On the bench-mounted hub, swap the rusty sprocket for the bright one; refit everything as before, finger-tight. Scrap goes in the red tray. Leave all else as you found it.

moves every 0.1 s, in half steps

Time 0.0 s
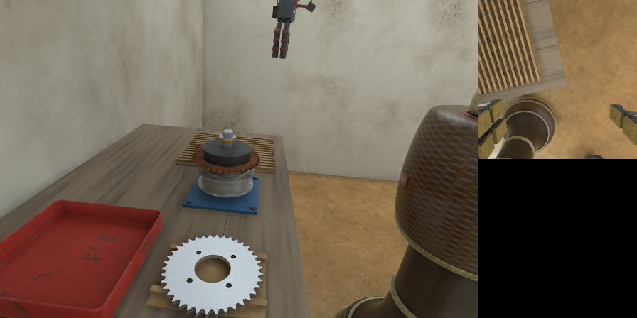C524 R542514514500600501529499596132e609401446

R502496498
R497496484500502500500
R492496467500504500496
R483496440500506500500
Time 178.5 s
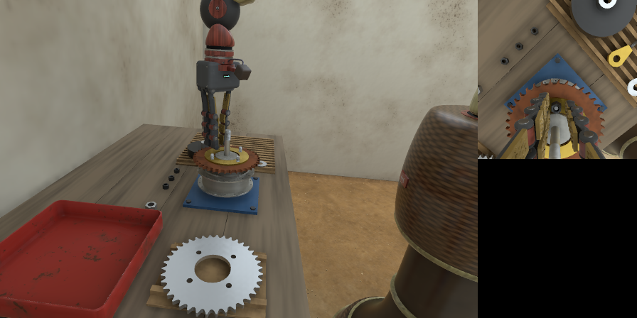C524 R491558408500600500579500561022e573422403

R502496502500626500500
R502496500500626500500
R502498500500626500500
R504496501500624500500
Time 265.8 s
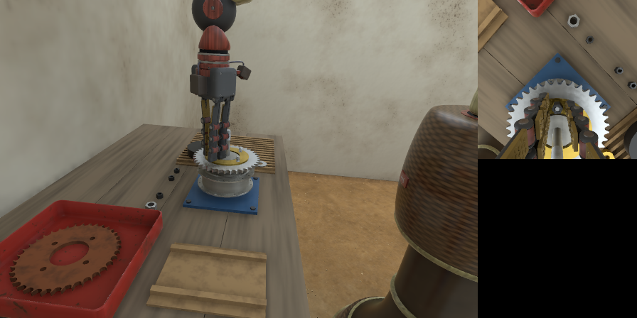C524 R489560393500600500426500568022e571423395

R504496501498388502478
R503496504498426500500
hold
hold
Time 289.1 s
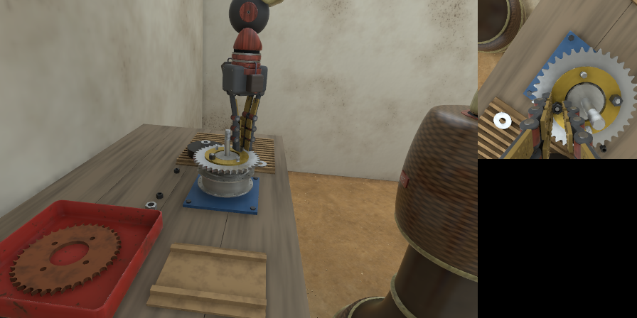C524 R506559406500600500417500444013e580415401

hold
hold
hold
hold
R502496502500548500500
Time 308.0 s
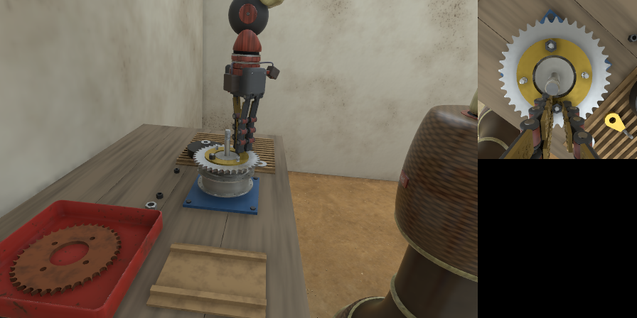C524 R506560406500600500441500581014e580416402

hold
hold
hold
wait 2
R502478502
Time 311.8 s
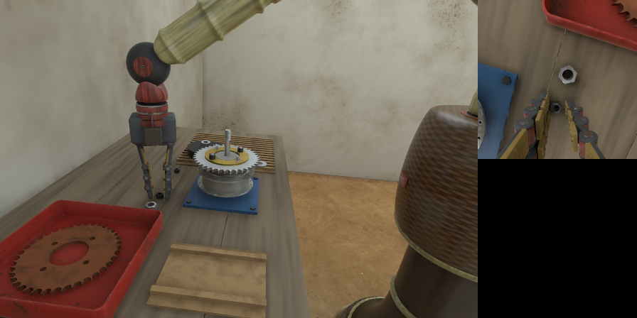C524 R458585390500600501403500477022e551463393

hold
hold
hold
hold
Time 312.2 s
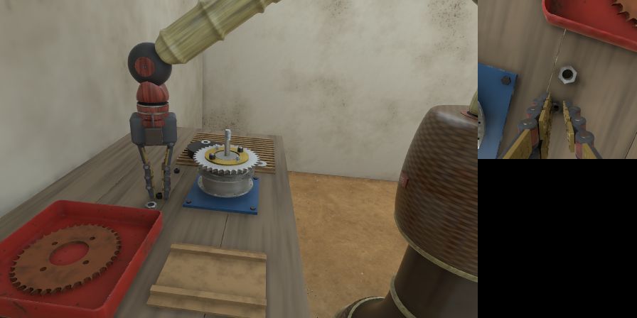C524 R458585390499600500403499477014e551463393

hold
hold
hold
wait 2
R504480501
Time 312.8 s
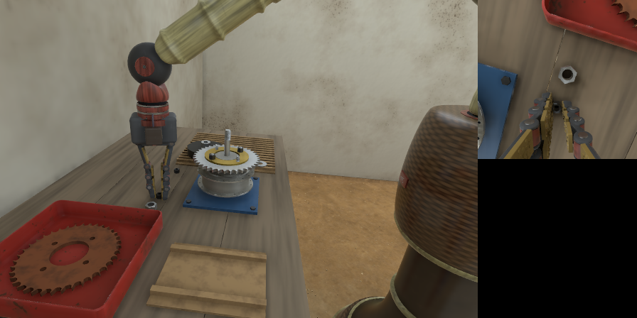C524 R458585390499600500403499477013e551463393

R504460501500498500500
R504432501500490500500
R508416501500482500500
R518400501500468500500
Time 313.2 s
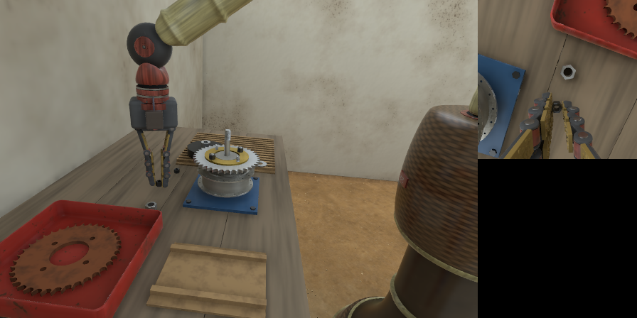C524 R459574390499600500404499471013e553455393

R533394502500458498500
R553396503500452498500
R570408504500452498500
R586422503500454498500
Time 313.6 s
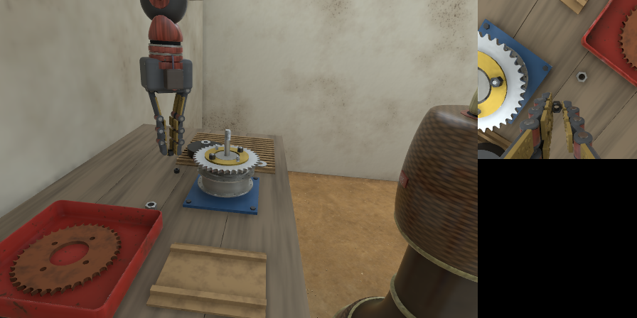C524 R468555390499600500418499443013e562435393

R594432504502454498500
R600440505502456498500
R602444504500456498500
R604446504499456496500
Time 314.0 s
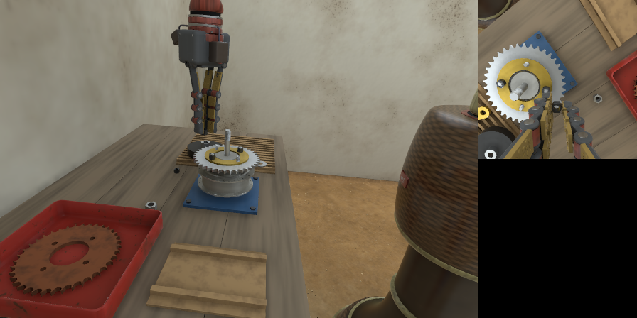C524 R487543390498600500439499421013e577416394

R600456505499454496500
R582502504500454498500
R557552502500456498500
R529580501500470498500
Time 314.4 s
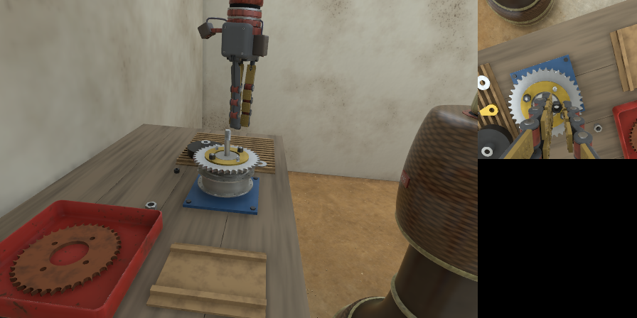C524 R504542391499600500467500406013e586408394

R508572501
R502550502500498500500
R507530503
R507512503
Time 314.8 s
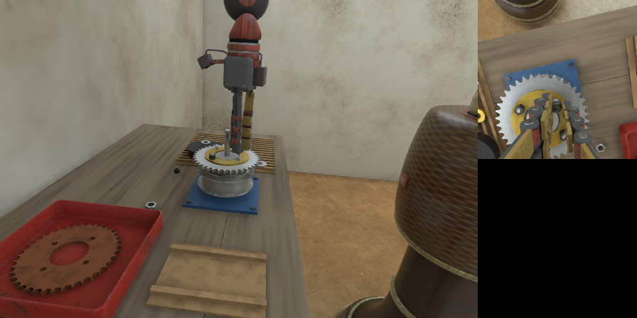C524 R504555391500600500473500404013e582414394

hold
hold
hold
hold
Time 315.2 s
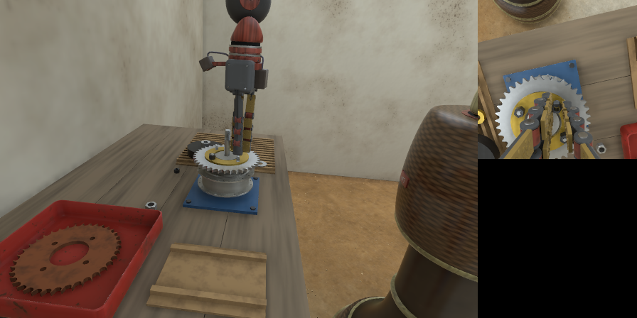C524 R504555391500600500472500404013e581414394

hold
hold
R502498502
R502502502
R502506502
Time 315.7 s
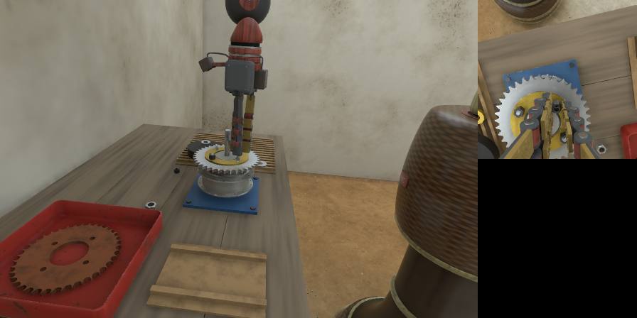C524 R504556391500600500472500404013e581414394

R502506502
R502506502
R504506501
R504506501
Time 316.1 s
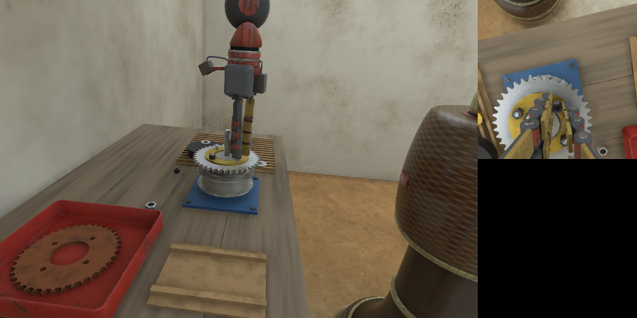C524 R504558391500600500472500404013e580415394

R504506501
R504506501
R504502499
hold
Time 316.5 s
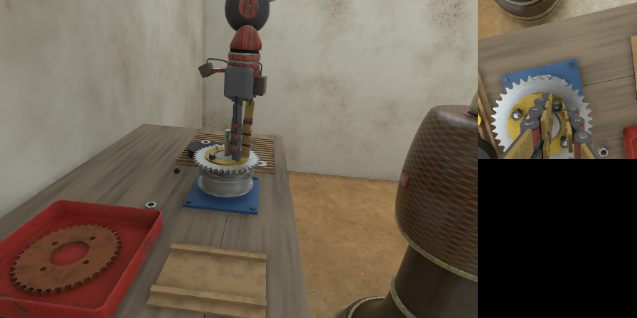C524 R504558391499600500472500404013e580416394

hold
R504502501500548500500
R504502501500598500500
R502502502500624500500
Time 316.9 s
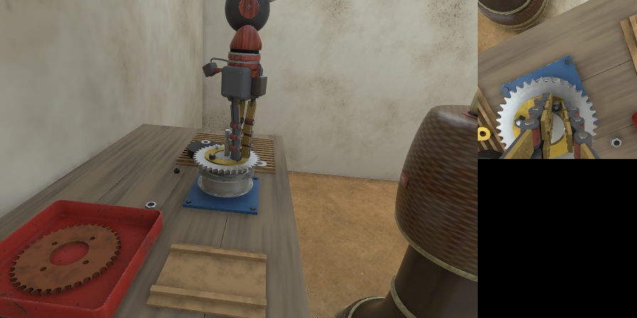C524 R504558391499600500444500417013e580416394

R502502502500626500500
R502502502500626500500
R504502501500628500500
R504502501500628500500
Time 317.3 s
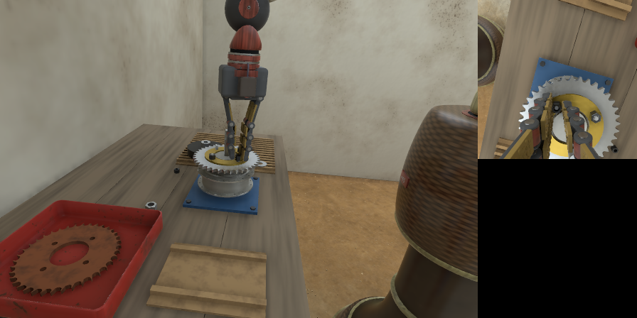C524 R504559391499600500401499489013e580416394

R504502501500626500500
R504502501500626498500
R504502501500626500500
R504502501500626500500
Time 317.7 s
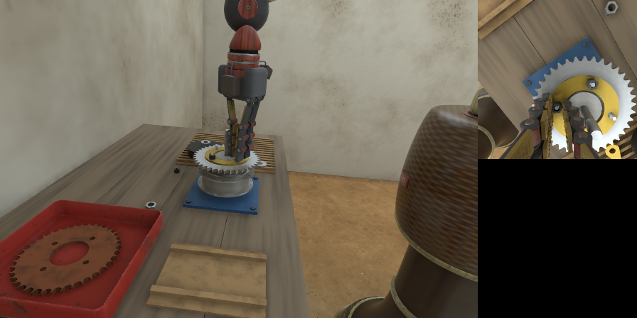C524 R504559392500600501428499569013e580416394

R504502501500626500500
R504502501498628500500
R504502501498628500500
R504502501500626500500
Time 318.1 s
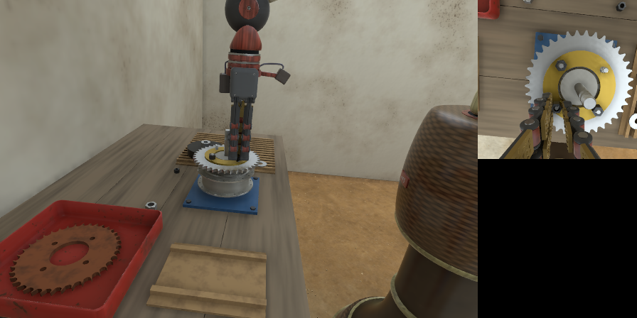C524 R504559392500600500507500600013e580416394

R504502501500626500500
R504502501500626500500
R504502499500628500500
R504502499500628500500
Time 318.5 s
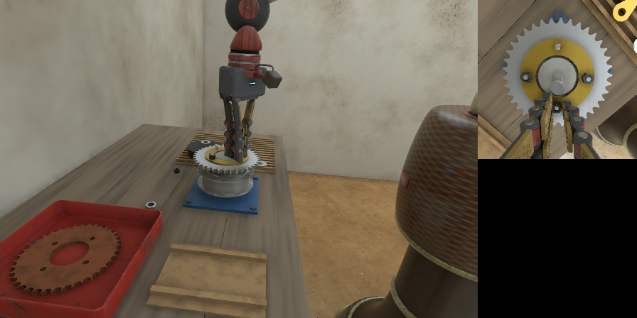C524 R504559392500600500581500559013e580416394

R504502499500618500510
R504502501500578500509
hold
R504502501
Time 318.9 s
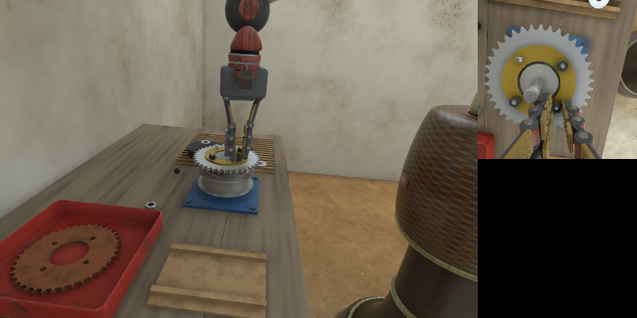C524 R504559391500600500600500507016e580416394

hold
hold
R504494501500494502500
R504496501500456500500
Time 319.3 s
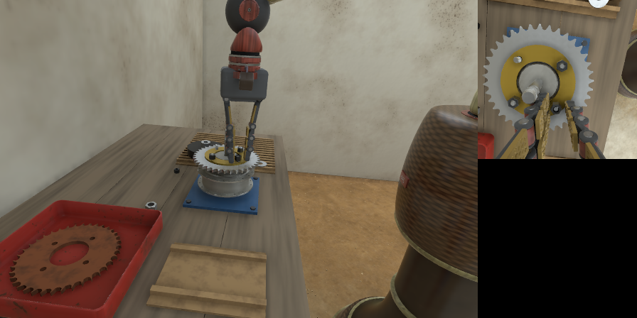C524 R505559391500600500600500508022e580416394

R502496502500414500500
R500496502500388500500
R502496502498384500500
R504496499498384500500
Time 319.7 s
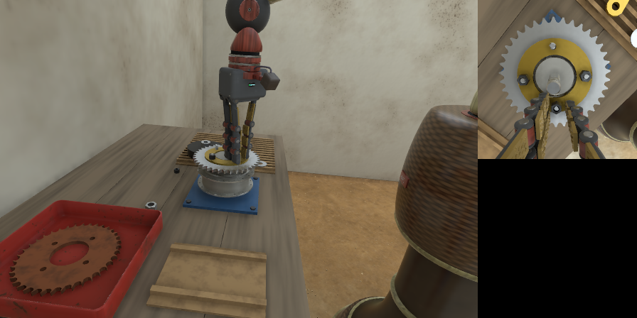C524 R505559391500600500572500569022e580416394

R504496501500384500500
R502496502500382502500
R502498502500382500500
R502498502500384500500
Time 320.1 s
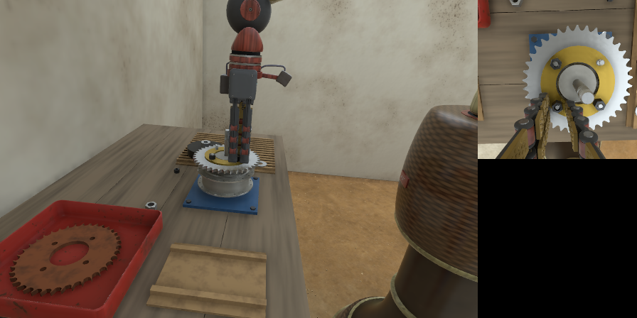C524 R505559391500600500499500600022e580416394

R502496502500384500500
R502496502498384500500
R502496502500384500500
R502496502500384500500
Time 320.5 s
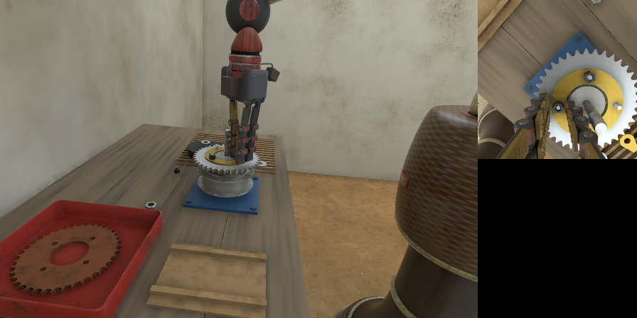C524 R505559391500600500427500568022e580416394

R502496500500382500500
R502496500498382500500
R502496502498384500500
R502494502500384502500
